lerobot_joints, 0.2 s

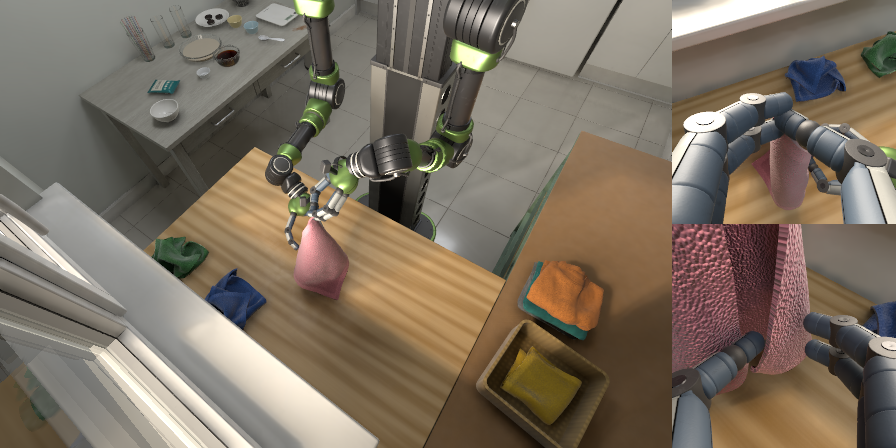R joints -10 -11 103 62 -72 17, 505 3 941, 75 53 -40, 64 -74 20, 30, tips 0 -24 145, 12 23 147, -12 23 147. L joints -9 -8 139 46 -90 68, 493 57 1137, 79 -27 -56, -40 -90 -14, 0, tips 0 2 140, 12 -3 143, -12 -6 145. Torso joints 708. Base. Camera 820 407 1833, -40 -35 -85, -57 82 -7
{"right_j1.pos": -9.9, "right_j2.pos": -11.4, "right_j3.pos": 102.6, "right_j4.pos": 62.2, "right_j5.pos": -72.3, "right_j6.pos": 16.9, "right_grip.pos": 24, "right_thumb_x.pos": 0.0, "right_thumb_y.pos": -23.7, "right_thumb_z.pos": 145.2, "right_index_x.pos": 11.5, "right_index_y.pos": 22.9, "right_index_z.pos": 146.9, "right_middle_x.pos": -11.5, "right_middle_y.pos": 23.2, "right_middle_z.pos": 146.8, "left_j1.pos": -8.6, "left_j2.pos": -8.0, "left_j3.pos": 139.3, "left_j4.pos": 46.5, "left_j5.pos": -89.8, "left_j6.pos": 67.6, "left_grip.pos": 0, "left_thumb_x.pos": 0.0, "left_thumb_y.pos": 1.8, "left_thumb_z.pos": 140.5, "left_index_x.pos": 11.5, "left_index_y.pos": -2.6, "left_index_z.pos": 143.4, "left_middle_x.pos": -11.5, "left_middle_y.pos": -5.7, "left_middle_z.pos": 145.1, "t1.pos": 708.4, "forward.pos": 0.0, "left.pos": 0.0, "turn_left.pos": 0.0}

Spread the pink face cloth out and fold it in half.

{"right_j1.pos": -9.8, "right_j2.pos": -12.6, "right_j3.pos": 100.6, "right_j4.pos": 64.3, "right_j5.pos": -68.6, "right_j6.pos": 12.5, "right_grip.pos": 24, "right_thumb_x.pos": 0.0, "right_thumb_y.pos": -23.7, "right_thumb_z.pos": 145.2, "right_index_x.pos": 11.5, "right_index_y.pos": 23.1, "right_index_z.pos": 147.1, "right_middle_x.pos": -11.5, "right_middle_y.pos": 22.9, "right_middle_z.pos": 147.1, "left_j1.pos": -8.6, "left_j2.pos": -8.0, "left_j3.pos": 139.4, "left_j4.pos": 46.5, "left_j5.pos": -89.8, "left_j6.pos": 67.6, "left_grip.pos": 0, "left_thumb_x.pos": 0.0, "left_thumb_y.pos": -8.4, "left_thumb_z.pos": 135.0, "left_index_x.pos": 11.5, "left_index_y.pos": 7.2, "left_index_z.pos": 138.5, "left_middle_x.pos": -11.5, "left_middle_y.pos": 6.8, "left_middle_z.pos": 139.1, "t1.pos": 708.4, "forward.pos": 0.0, "left.pos": 0.0, "turn_left.pos": 0.0}
